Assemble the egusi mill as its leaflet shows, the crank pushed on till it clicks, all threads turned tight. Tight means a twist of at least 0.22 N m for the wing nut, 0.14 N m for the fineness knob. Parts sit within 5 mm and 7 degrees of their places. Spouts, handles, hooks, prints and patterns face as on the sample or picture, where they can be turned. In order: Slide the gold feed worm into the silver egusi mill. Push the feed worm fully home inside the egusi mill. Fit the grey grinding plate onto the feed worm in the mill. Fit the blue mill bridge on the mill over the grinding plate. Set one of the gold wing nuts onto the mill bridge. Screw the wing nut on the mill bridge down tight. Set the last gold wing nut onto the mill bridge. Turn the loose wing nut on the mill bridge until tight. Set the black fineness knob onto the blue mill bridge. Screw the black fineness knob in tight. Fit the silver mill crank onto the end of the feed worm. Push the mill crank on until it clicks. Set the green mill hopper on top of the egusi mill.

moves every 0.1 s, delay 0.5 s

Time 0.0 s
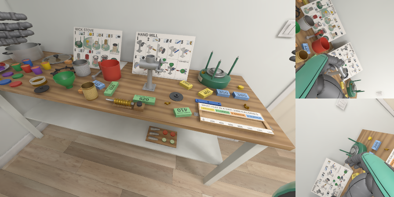C541 R592517319439501579574537557096t515488623i521606624m504606625r487607622l472604602e601590245 L424508321594493533529466410096t515512623i521394624m504394625r487393622l472396602e374558218 E489534

hold
R500498500 L500498499
R500493499e498495504 L500493499e501497502
R500487499e496490506 L500486499e503492502
R500481498501500500500e494484505 L501480499501500500500e504485502
R500477498e496479504 L500477498e503481502
R500472499e500474506 L500472499e503478503
R501473500e500473505 L500473500e503477503
R500475501e499475503 L500475501e503477502
R500477500e497477501 L500477501e503478501
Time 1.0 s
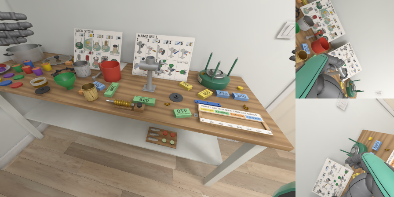C541 R592516319439501579574537557096t515488623i521606624m504606625r487607622l472604602e601589247 L424508321594493533529466410096t515512623i521394624m504394625r487393622l472396602e375558219 E489534

R499477500e497477501 L500477500e503478501
R500477500e497478501 L500477500e503479501
R500479500e496479501 L500479500e503479500
R500479500e497478501 L500478500e502479500
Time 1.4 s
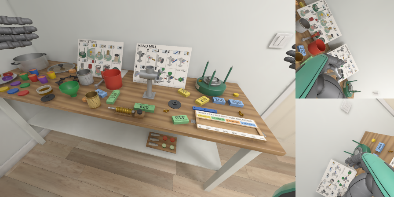C539 R591516323439501579574536557096t515488623i521606624m504606625r487607622l472604602e599591253 L423507325594492533529467410096t515512623i521394624m504394625r487393622l472396602e375561224 E489534

R500479500e497479501 L500480501e502480500
R500480501e496479501 L499480501e502480500
R500480501e496479501 L500480500e503480500
R500479501e496479501 L500480500e502480500
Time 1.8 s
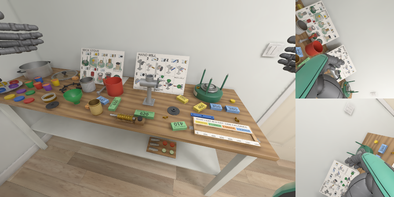C537 R590517326439501579574536557096t515488623i521606624m504606625r487607622l472604602e598592257 L422508328594492533529467410096t515512623i521394624m504394625r487393622l472396602e375562228 E489534

R500479500e496478502 L500480500e502480501
R500479500e496478503 L500479501e502480502
R500479500e497479503 L500479501e502480502
R500480501e496479503 L500480501e502481502
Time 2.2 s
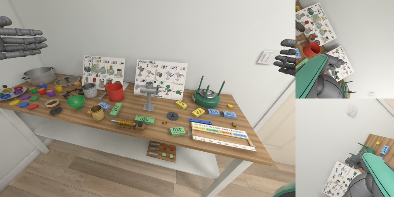C536 R590518328439501579574536557096t515488623i521606624m504606625r487607622l472604602e596593259 L422509330594492533529467410096t515512623i521394624m504394625r487393622l472396602e376563230 E489534

R500481501e495480503 L500481500e502481501
R499481500499500500500e494481504 L499481500499500500500e502482501
R499484500e491483502 L499484500e503484500
R500489500e490489502 L500490500e503489500
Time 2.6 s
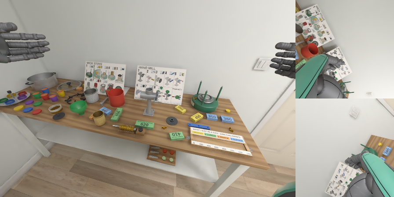C535 R590519330439501579574536557096t515488623i521606624m504606625r487607622l472604602e594594262 L421510332594493533529467410096t515512623i521394624m504394625r487393622l472396602e376565232 E489534

Re492496502 Le502496500
R500500500
hold
hold
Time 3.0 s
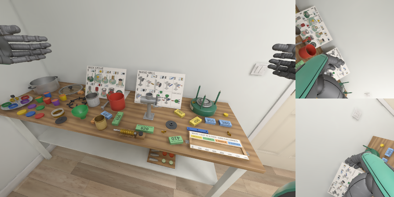C535 R589520331439501579574537557096t515488623i521606624m504606625r487607622l472604602e592594264 L421511333594493533529466410096t515512623i521394624m504394625r487393622l472396602e377566234 E489534

hold
L500498500
E509509
E527528
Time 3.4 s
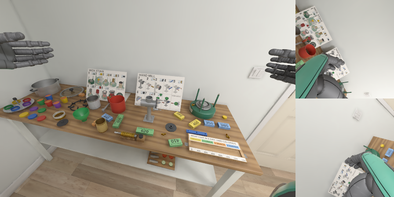C534 R589522332439502579574537556096t515488623i521606624m504606625r487607622l472604602e589596265 L421514334594493533528466410096t515512623i521394624m504394625r487393622l472396602e378568234 E489534

E545546
E548549
hold
hold
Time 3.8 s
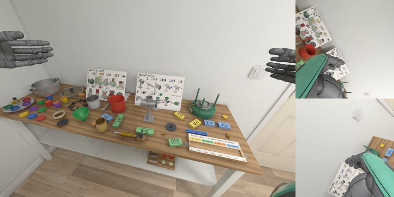C534 R589522332439502579574537556096t515488623i521606624m504606625r487607622l472604602e589596265 L421513334594493533528466410096t515512623i521394624m504394625r487393622l472396602e378568234 E489534

hold
hold
hold
hold
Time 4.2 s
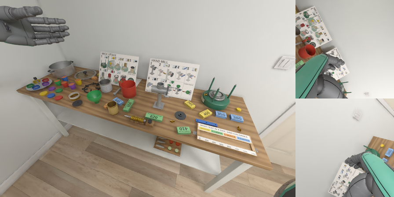C542 R602518320450502586581537546096t515488623i521606624m504606625r487607622l472604602e594593254 L436510344598493520517466407096t515512623i521394624m504394625r487393622l472396602e380565251 E496542

hold
B501501499
B507503495
B516507488
B526512481
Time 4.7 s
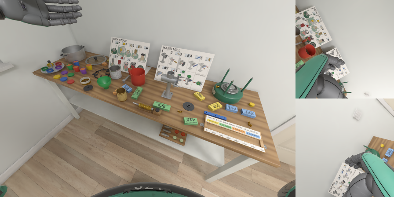C546 R608517314455502589583537541096t515488623i521606624m504606625r487607622l472604602e595591249 L443508348599493514511466407096t515512623i521394624m504394625r487393622l472396602e382563259 E500546

B533516475
B539518471
B541518470
B541518470
B537516472
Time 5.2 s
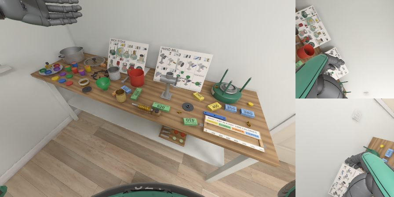C545 R608517314455501589583537541096t515488623i521606624m504606625r487607622l472604602e595591250 L443507348599493514511467406096t515512623i521394624m504394625r487393622l472396602e381563259 E500546

L503498497 B531514476
B522510483
B513506490
hold
